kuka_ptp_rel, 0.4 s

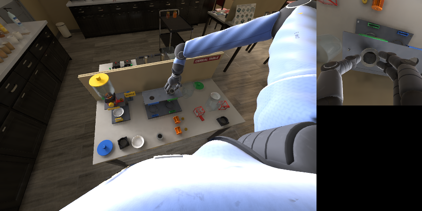R joints 99 49 -122 113 -61 -9 51, 701 -303 237, 11 2 -99, -17 98 0, 45, tips 0 -34 176, 15 34 178, -15 32 178. Torso joints 869. Base. Head -15 56. Camera 125 -27 932, 54 -14 -83, -26 -97 0

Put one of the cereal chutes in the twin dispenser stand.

PTP_REL {A1 -0.40, A2 -2.82, A3 0.24, A4 -4.30, A5 -2.84, A6 5.91, A7 -0.75}
GRIP(30.0)
